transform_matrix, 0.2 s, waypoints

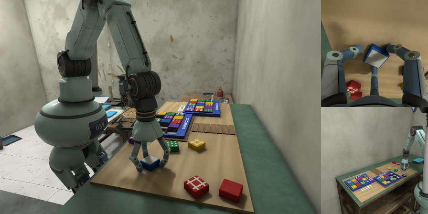R 411 -245 28, -1 0 -100, 42 91 0, 64, tips 0 -40 146, 35 20 147, -35 20 147. Base. Camera 600 -721 366, -27 92 -29, 96 27 -5
matrix: -0.905 0.425 -0.006 0.411 0.425 0.905 0.001 -0.245 0.006 -0.002 -1.000 0.028; gripper: 0.064; thumb: 0.000 -0.040 0.146; index: 0.035 0.020 0.147; middle: -0.035 0.020 0.147
base: 0.000 0.000 0.000

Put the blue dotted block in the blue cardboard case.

matrix: -0.907 0.421 -0.001 0.412 0.421 0.907 0.001 -0.242 0.001 0.001 -1.000 0.029; index: 0.034 0.020 0.146
